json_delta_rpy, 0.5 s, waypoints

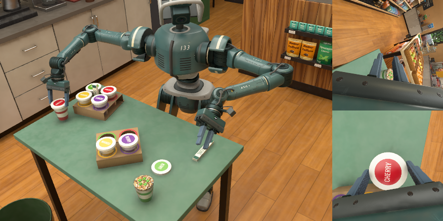R 399 -545 108, 34 3 -94, 7 -100 0, 86. L 589 306 238, 91 -1 -42, 31 -66 69, 24. Base. Camera 1454 598 1048, -73 -36 -58, -40 91 -6

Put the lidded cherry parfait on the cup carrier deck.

{"right": {"position": {"x": 8.5, "y": 82.0, "z": 43.5}, "rotation": {"roll": -0.2, "pitch": 0.1, "yaw": 15.8}, "grip": 0.75}, "left": {"position": {"x": -0.3, "y": 0.5, "z": 0.0}}, "base": {"forward": 0.0, "left": 0.2, "turn_left": 0.0}}
